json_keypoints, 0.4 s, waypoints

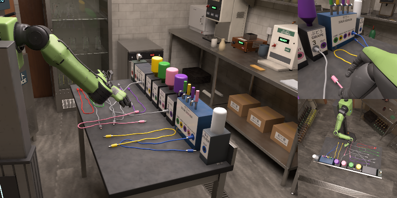R 310 -547 115, 27 -42 -87, -80 -60 5, 17, tips 15 24 124, 16 69 125, 6 44 75, -10 40 66. Base. Camera -1164 -457 845, 90 -13 -42, -13 -99 4
{"arm": {"points": [278.0, -495.8, 219.2, 324.7, -535.4, 114.3, 295.1, -557.7, 116.2], "thumb": [15.3, 24.2, 124.1], "index": [15.7, 68.6, 125.1], "middle": [6.0, 43.9, 74.6], "ring": [-9.7, 40.1, 66.2]}, "base": [0.0, 0.0, 0.000]}

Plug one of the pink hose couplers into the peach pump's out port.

{"arm": {"points": [275.7, -518.6, 196.7, 313.7, -576.4, 96.9, 278.8, -589.3, 98.0], "thumb": [15.3, 24.0, 123.9], "index": [15.5, 68.9, 125.1], "middle": [5.7, 43.9, 74.0], "ring": [-9.7, 40.1, 66.3]}, "base": [-0.1, 0.0, 0.000]}
